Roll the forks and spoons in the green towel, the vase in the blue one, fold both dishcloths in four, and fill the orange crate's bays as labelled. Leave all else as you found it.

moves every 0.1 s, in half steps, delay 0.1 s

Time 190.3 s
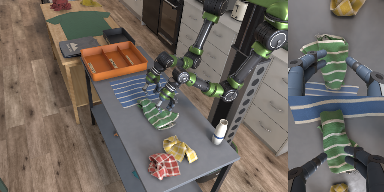C540 R526735526500600500591500541038t500472645i512527647m488527646e597713590 L545736490500600500411500455041t500529645i512472647m488472647e637716512

R497506558500504500500 L546516539
R498506556500504500500 L545516536500502500500
R498508556500504500500 L545516536500502500500
R499508555500506500500 L545516536500502500500
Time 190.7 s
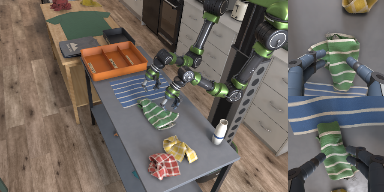C540 R526737536500600500592500539042t500470645i512529647m488529646e600716596 L554739497500600500410500456042t500530645i512471647m488471647e646719515

R500508553 L543518535
R499508550500506500500 L539520534500502500500
R500510547 L534524531
R500512542500506500500 L529530529
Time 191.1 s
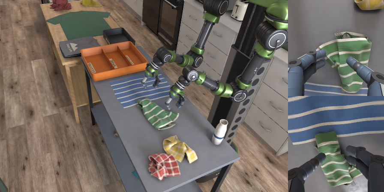C540 R525738545500600500593500536042t500470645i512529647m488529646e603718601 L561743503500600499410500457042t500530645i512471647m488471647e655721517

R500514538502506501500 L523532526
R501512536502506501500 L520534524
R501512536500506500500 L520534524
R501512536500506500500 L520534524
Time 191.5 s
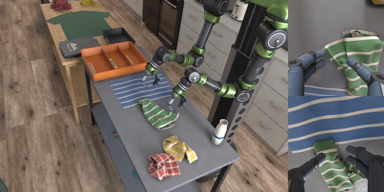C540 R525741552500600500595500532042t500470645i512529647m488529646e605719605 L565749508500600499410500457042t500530645i512471647m488471647e661721518

R501512536500506500500 L521534525
R503510528 L518528519
R501506516
L505506504
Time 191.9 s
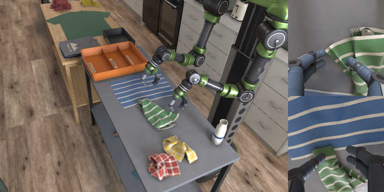C540 R525743558500600500596500530042t500470645i512529647m488529646e608720608 L568754512500600499409500457042t500530645i512471647m488471647e666722518

hold
hold
L502498501
L501504503
L498518504
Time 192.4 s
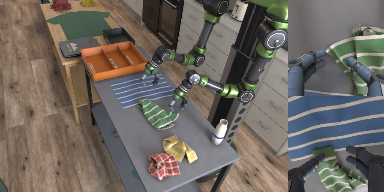C540 R525743558500600500596500529042t500470645i512529647m488529646e608720608 L568755512500600500410500457042t500530645i512471647m488471647e667722518

L494530504
L494536504
L494536504
L494536504
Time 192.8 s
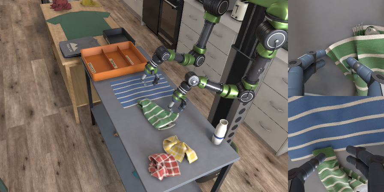C540 R525743558500600500596500530042t500470645i512529647m488529646e608720608 L567759512500600500410500457042t500530645i512471647m488471647e667722518

L496530505
L497526503
L499520502
L500516500
